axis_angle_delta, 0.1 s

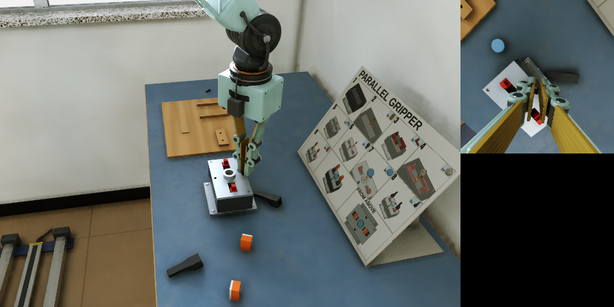R 825 231 97, 0 1 -100, 65 -76 -1, 7. Camera 628 -513 710, 16 78 -60, 98 -20 1

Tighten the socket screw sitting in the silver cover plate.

position: 0.2 -0.3 0.0; rotation: -0.03 -0.01 -1.00 20.3; gripper: 0.0
